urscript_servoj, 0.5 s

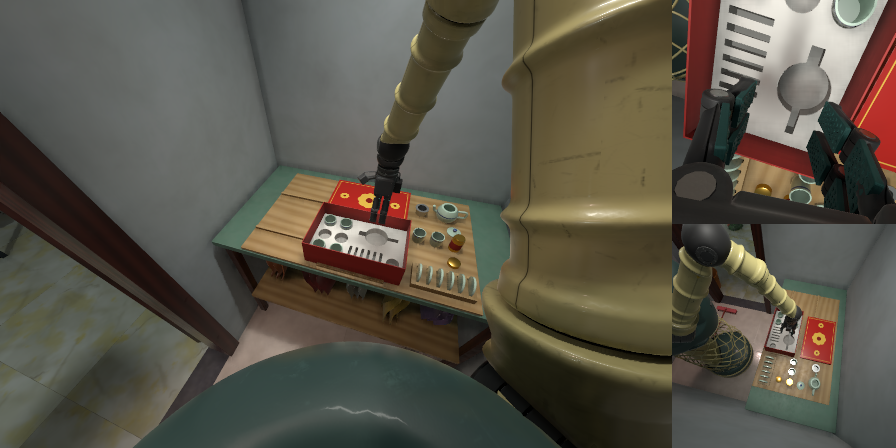R joints 146 4 -8 117 6 -35 -72, 628 -301 205, -10 6 -99, 84 -53 -12, 59. Torso joints 644. Base. Head -14 47. Camera 128 -21 732, 67 -17 -73, -25 -97 0
servoj([2.5424, 0.0746, -0.1397, 2.0376, 0.1032, -0.6116, -1.2565])
rq_move(120)
set_torso([0.644])
set_base([0.000, 0.000, 0.0000])
set_head([-0.2490, 0.8128])

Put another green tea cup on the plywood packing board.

servoj([2.4840, -0.0298, 0.0153, 2.0210, 0.1930, -0.6229, -1.1473])
set_base([0.000, 0.000, 0.0004])
set_head([-0.2464, 0.8128])
